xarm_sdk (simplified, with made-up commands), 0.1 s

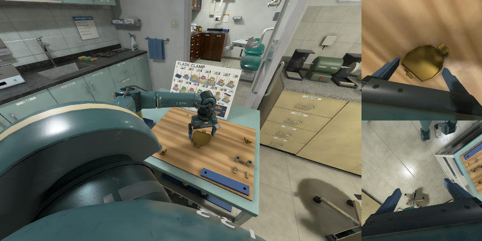R 384 -244 326, 0 0 -100, 0 100 0, 110. L 453 343 34, 0 0 -100, -88 48 0, 110. Base. Head 50 40. Camera 83 65 516, 49 59 -65, 77 -64 0
right.set_servo_cartesian([383.7, -243.8, 325.5, 180.0, 0.0, -180.0])
right.set_gripper_position(850)
left.set_servo_cartesian([453.0, 342.5, 33.5, -179.9, 0.0, -118.4])
left.set_gripper_position(850)
base.move(0.0, 0.0, 0.0)
head.move(50.4, 40.4)

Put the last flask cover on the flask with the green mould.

left.set_servo_cartesian([453.1, 342.3, 29.0, -179.7, 0.0, -118.4])
base.move(0.1, -0.1, 0.0)
